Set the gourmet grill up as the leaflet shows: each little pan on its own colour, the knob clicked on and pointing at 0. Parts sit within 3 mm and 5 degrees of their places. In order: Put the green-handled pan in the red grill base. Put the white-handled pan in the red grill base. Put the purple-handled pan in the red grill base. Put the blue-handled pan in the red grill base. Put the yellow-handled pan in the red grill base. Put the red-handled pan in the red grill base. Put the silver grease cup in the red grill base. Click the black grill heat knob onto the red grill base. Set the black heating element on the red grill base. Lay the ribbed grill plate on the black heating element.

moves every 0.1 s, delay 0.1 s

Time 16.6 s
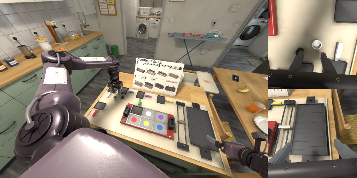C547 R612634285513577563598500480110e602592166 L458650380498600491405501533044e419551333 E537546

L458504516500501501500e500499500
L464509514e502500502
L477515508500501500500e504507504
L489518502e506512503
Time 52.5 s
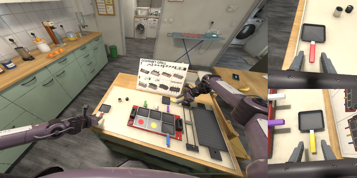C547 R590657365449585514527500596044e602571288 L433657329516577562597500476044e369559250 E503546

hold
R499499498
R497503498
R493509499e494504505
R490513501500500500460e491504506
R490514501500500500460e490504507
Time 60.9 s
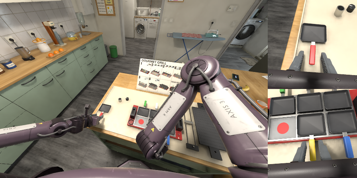C546 R531653300514585551597500474030e551542306 L434659332515577562597500476044e371560255 E503546

R523482526502487500500 L504507506
R524487528503486500500 L503501501500500500470
R521489525503487500500e573484470
R517491521502489500500e580506464
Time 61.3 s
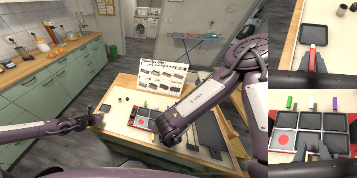C547 R540645310505583556600500491030e575527299 L435663335516577562597500476015e372562259 E503546

R515492518502491500500e580521457
R516493518502491500500e570526451
R518492521503489500500e560527444
R521490524503487500500e550527440
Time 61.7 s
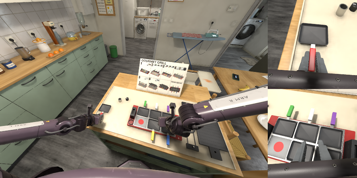C547 R546641320496581558600500506030e608533281 L435663335516577562597500476015e371562259 E503546

R523488527503486500500e538528443
R525488530504485501500e526528451
R524489529503485501500e516522463 L500500499
R519491522503488501500e508515478
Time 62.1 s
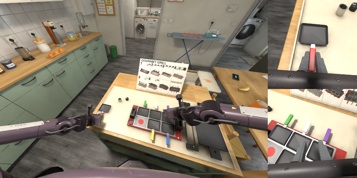C546 R556637332483578560596500526030e626546256 L435663335516577562597500476015e371562259 E503546

R512494513502493500500e504509488
R505496505501497500500e501504497
hold
R500499499
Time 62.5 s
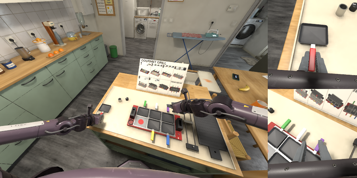C547 R561634339475577559592500538030e628550249 L435663335516577562597500476015e371562259 E503546

hold
hold
R500500499
R499500499
hold
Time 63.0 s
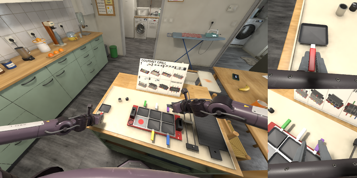C547 R562634339475577559592500538030e628550249 L435663335516577562597500476015e371562259 E503546

hold
hold
L500485499
L500469499
L500458498
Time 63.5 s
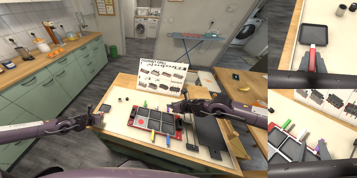C547 R561634339476577559592500538030e628550249 L435661335516577562597500476015e371561257 E503546

L502454498
L511455498
L523460499
L538474499499500501500
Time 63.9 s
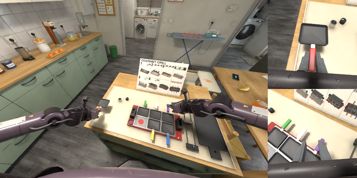C546 R561634340476577559592500538030e628550249 L437642334516576562597500476015e369557248 E503546

L550488498e516497559
L555496496499501501500e526498568
L555499492e535498569
L554500487498500500500e545500568
